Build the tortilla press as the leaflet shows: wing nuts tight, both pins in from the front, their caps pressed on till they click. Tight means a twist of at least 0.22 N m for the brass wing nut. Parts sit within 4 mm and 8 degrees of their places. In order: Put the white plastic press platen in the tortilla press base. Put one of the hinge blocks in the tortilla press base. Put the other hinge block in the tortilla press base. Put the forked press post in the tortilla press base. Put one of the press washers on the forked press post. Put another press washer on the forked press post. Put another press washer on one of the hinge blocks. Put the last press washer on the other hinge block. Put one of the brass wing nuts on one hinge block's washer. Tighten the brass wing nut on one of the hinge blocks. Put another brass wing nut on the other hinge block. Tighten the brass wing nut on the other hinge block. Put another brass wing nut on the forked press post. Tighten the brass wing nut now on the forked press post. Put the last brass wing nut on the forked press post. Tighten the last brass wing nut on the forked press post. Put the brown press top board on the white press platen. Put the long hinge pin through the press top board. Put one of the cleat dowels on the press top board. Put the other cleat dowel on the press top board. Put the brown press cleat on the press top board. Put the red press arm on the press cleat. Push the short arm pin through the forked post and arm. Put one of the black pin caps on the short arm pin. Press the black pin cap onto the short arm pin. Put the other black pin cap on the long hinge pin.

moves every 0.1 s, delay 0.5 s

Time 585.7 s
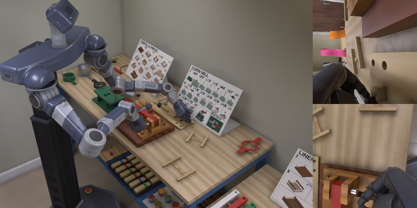C533 R483748601511539592530586460000t513541623i518551625m506544568r490542560l478541555e437702495 L553784647571571503496500600005t515468624i516441625m506455563r490457556l478459551e443736669

R499500499
hold
R499500498
R500499496499499499500
R501499493499498498500
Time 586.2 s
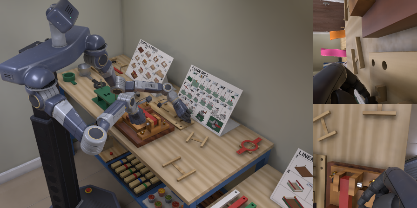C533 R483741601511539592530586460000t513541623i518551625m506544568r490542560l478541555e438700495 L553784647571571503496500600005t515468624i516441625m506455563r490457556l478458551e443736669

R502499490498497497500
R503498486498496497500e493502493
R504498482497495496500e490506491
R505498478496494494500e488506490
R505498475496493493500e486506488
R504498472495492493500e485506488
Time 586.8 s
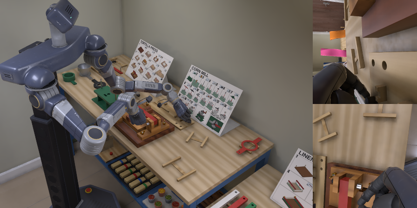C533 R484741599510540591533585459000t513541623i518551625m506544568r490542560l478541555e437699493 L553784647571571503496500600005t515468624i516441625m506455563r490457556l478458551e443736669

R504498469494491493500e483507487
R504497465494490492500e480507487
R502498462493489492500e478508487
R500498459493488492500e476509487
R499497457492488491500e475509487
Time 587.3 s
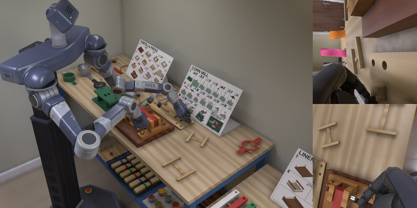C533 R487741588504545589546579458000t513541623i518551625m506544568r490542560l478541555e430703487 L553784647571571503496500600005t515468624i516441625m506455563r490457556l478458551e443736669

R497497454492487491500e473509488
R494498452491486491500e471510490
R492498451491486490500e470510491
R489498451491485490500e469510493
R486498450490485490500e469509495
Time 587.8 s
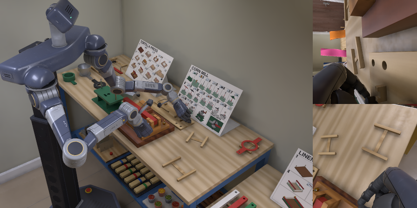C533 R488740567494556582565565460000t513541623i518551625m506544568r490542560l478541555e417707480 L553784647571571503496500600005t515468624i516441625m506455563r490457556l478458551e443736669

R483499449490485490500e469509497
R480499450490484491500e469510498
R478499451489484491500e470509500
R477498452489484491500e470508502
R475499454489485491500e471509504
